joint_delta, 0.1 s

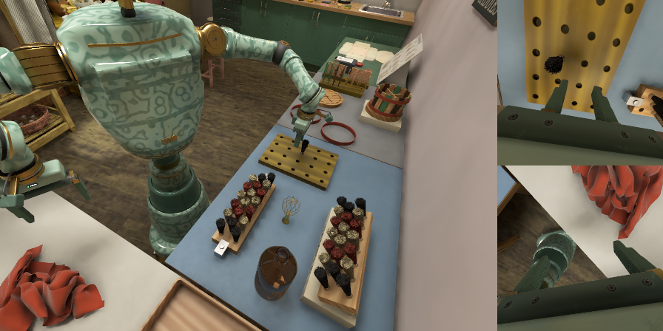R joints 118 83 -120 135 -123 100 -159, 312 -341 207, 1 0 -100, 0 -100 0, 110. L joints 31 78 -38 105 107 -100 80, 380 460 124, 1 0 -100, 44 -90 0, 42. Torso joints 414. Base. Camera 827 -158 710, -54 44 -72, 57 82 6

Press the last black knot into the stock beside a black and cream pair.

L473535510456507547417500 B500500500
